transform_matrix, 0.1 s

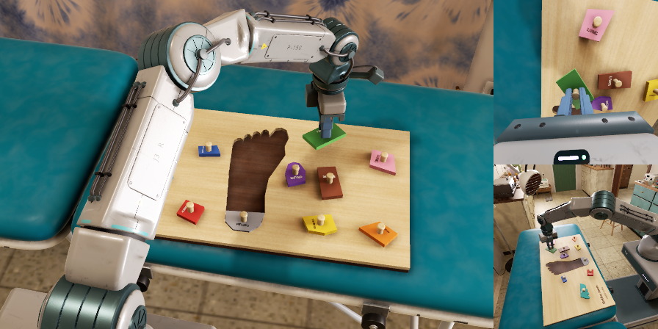R 665 -234 808, 1 0 -100, -96 -29 -1, 13. Camera -279 -288 1733, 65 15 -74, 21 -98 -1
matrix: 0.285 -0.958 0.009 0.665 -0.959 -0.285 0.000 -0.234 0.002 -0.008 -1.000 0.808; gripper: 0.013

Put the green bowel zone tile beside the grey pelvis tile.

matrix: 0.657 -0.754 0.000 0.635 -0.754 -0.657 0.000 -0.210 0.000 0.000 -1.000 0.809; gripper: 0.000
